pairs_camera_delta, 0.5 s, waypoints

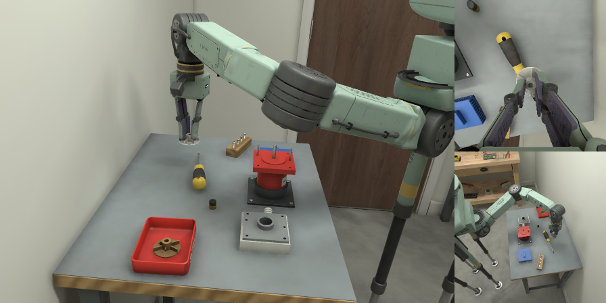R -96 -54 930, -6 90 43, -94 -19 27, 15. Base. Camera 473, 4 -90 -43

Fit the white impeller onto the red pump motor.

position x=+96 y=-26 z=-60 rotation rx=+0.0 ry=+0.4 rz=-0.9 grip=-15 | base forward=-1 left=+1 turn_left=+0.0
